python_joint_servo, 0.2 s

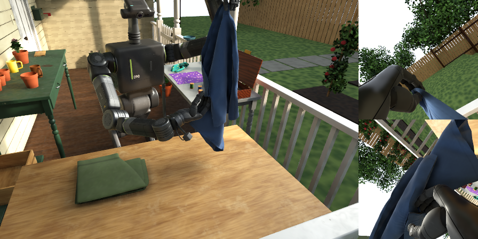R joints 53 7 -26 59 125 -75 106, 560 43 369, -5 64 77, -14 76 -64, 38, tips 15 21 124, 21 73 125, 4 73 125, -12 74 122, -28 76 109. L joints 108 25 -38 86 50 -88 29, 542 134 688, 62 -17 -77, -74 20 -64, 0, tips 15 -48 121, 23 -58 127, 5 -58 125, -13 -50 122, -28 -52 109. Torso joints 330. Base. Camera 1219 -529 756, -72 49 -50, 56 83 0
right.servo_j([0.928, 0.115, -0.452, 1.033, 2.179, -1.314, 1.851])
right.gripper.move(0.038)
right.move_thumb(0.015, 0.021, 0.124)
right.move_index(0.021, 0.073, 0.125)
right.move_middle(0.004, 0.073, 0.125)
right.move_ring(-0.012, 0.074, 0.122)
right.move_little(-0.028, 0.076, 0.109)
left.servo_j([1.879, 0.439, -0.666, 1.493, 0.867, -1.540, 0.502])
left.gripper.move(0.000)
left.move_thumb(0.015, -0.048, 0.121)
left.move_index(0.023, -0.058, 0.127)
left.move_middle(0.005, -0.058, 0.125)
left.move_ring(-0.013, -0.050, 0.122)
left.move_little(-0.028, -0.052, 0.109)
torso.move(0.330)
base.move(0.000, 0.000, 0.000)

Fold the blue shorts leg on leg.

right.servo_j([0.927, 0.116, -0.452, 1.034, 2.180, -1.314, 1.852])
right.move_thumb(0.015, 0.020, 0.124)
right.move_index(0.021, 0.074, 0.125)
right.move_middle(0.004, 0.074, 0.125)
left.servo_j([1.880, 0.439, -0.666, 1.492, 0.867, -1.541, 0.502])
left.move_thumb(0.020, -0.076, 0.104)
left.move_index(0.019, -0.033, 0.115)
left.move_middle(0.005, -0.047, 0.120)
left.move_little(-0.027, -0.052, 0.109)
